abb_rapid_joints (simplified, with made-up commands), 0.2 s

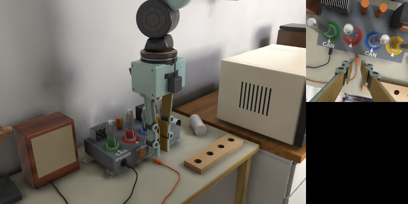R joints -29 55 87 0 38 24, 803 421 61, 0 0 -100, 8 -100 0, 27. Torso joints 145. Base. Camera 319 905 469, 67 -64 -38, -69 -72 -1
MoveAbsJ [-28.5,54.8,87.4,0.2,37.9,24.0], v10, fine, tool0;
g_MoveTo 26.6;
Set_torso [145.2];
Set_base [0.0,0.0,0.0];

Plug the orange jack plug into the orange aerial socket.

MoveAbsJ [-28.6,55.2,87.2,0.0,37.7,24.2], v30, fine, tool0;
